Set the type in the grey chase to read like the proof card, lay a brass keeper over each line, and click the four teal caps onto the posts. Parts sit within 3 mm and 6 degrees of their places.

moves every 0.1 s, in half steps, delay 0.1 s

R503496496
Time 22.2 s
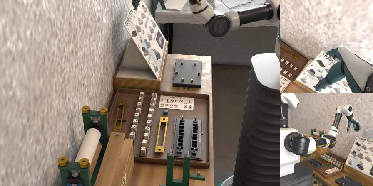C532 R508647651500600500400500507096t515488623i521606624m504606625r487607622l472604602e576662643

Rm500498500
Ri498500500m500481499r500489501l500498501
Ri496500500m500456485r500458494l502476507
Ri495500500m502446462r502437467l506446496
Rm502461457r503452448l507440467
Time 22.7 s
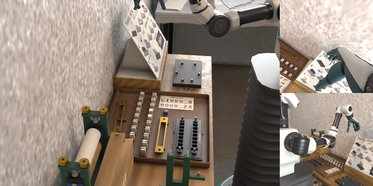C532 R508647651500600500400500507091t515488623i519605624m504582622r487588622l472596606e576662643

Ri498500500m502484471l505464455
Rl501491467
Rm500499494l500501485
Rm500500495r500500498l500501496
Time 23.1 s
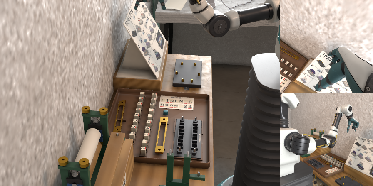C532 R508647651500600500400500507072t515488623i515605624m506543578r490540571l479538564e576662643

Rr500500496l500501497 B500502502
Rr500501497 B500509506
Rr500500498 B499517512
Rr500500499 B499526518
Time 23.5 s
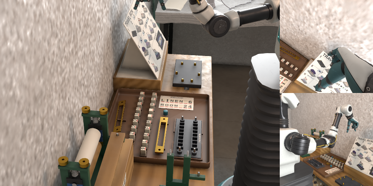C532 R507647649500600499400500506072t515488623i515606624m506543574r490540567l478539560e576662638

R503496486 B498534524
B497543530
B497548534
B497553538
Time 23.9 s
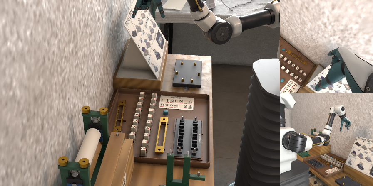C532 R505647624500600500400500499072t515488623i515606624m506543574r490540566l478539559e575661621

B496557541
B495561543
B495562544
B496563545
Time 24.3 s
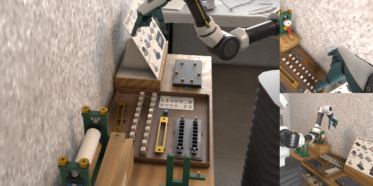C532 R507647576500600500401500485072t515488623i515606624m506543574r490540566l478539559e577662578

B496563545
B496561543
B495559541
B496554538
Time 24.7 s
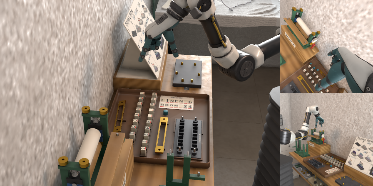C532 R514647535500600500403500474072t515488623i515606624m506543574r490540566l478539559e582662550

B497548534
B498542530
B498535525
B498527520
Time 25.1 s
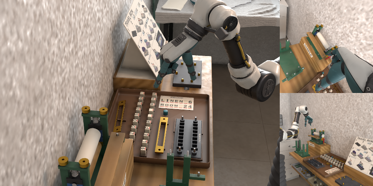C532 R524647499500600500407500464072t515488623i515606624m506543574r490540566l478539559e590662521

B499519514
B500510507
hold
hold
